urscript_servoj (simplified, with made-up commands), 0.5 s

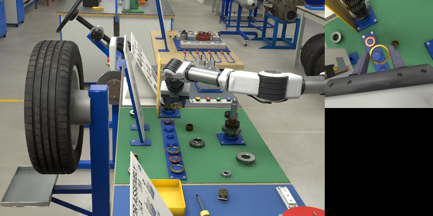R joints -23 94 96 68 52 69 65, 836 -247 129, -13 -56 -82, -98 22 0, 48. Torso joints 685. Base. Camera 1024 1284 748, -8 -92 -38, -100 7 4
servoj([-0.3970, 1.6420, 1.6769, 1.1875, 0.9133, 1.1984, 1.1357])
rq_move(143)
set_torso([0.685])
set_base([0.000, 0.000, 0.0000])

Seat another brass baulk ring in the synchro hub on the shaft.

servoj([-0.6126, 1.7685, 1.5994, 1.5636, 0.8354, 1.2220, 1.0832])
rq_move(166)
set_torso([0.683])
